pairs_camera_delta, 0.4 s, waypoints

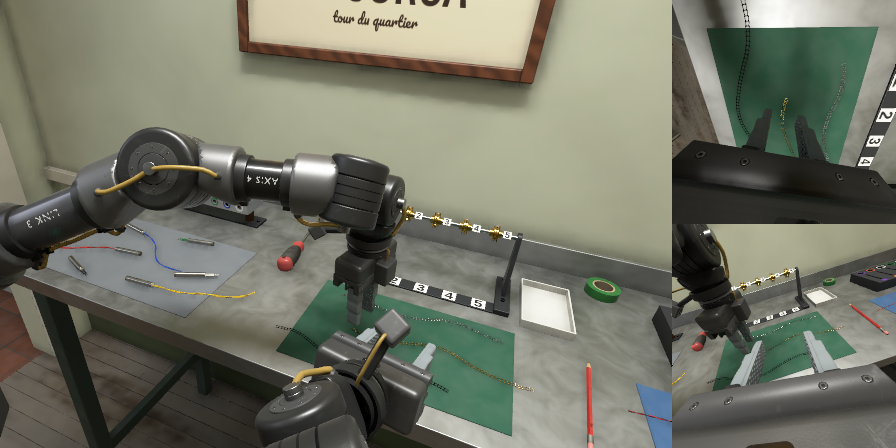R 82 146 502, 48 -12 87, 85 29 -44, 54. L 42 143 683, -5 88 47, 58 -36 73, 33. Camera 1359, 6 -88 -47

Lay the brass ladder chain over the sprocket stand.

R: position x=+0 y=+0 z=+0 rotation rx=-0.1 ry=+0.0 rz=+0.1 | L: position x=-1 y=+38 z=+20 rotation rx=+0.0 ry=+0.4 rz=+0.3
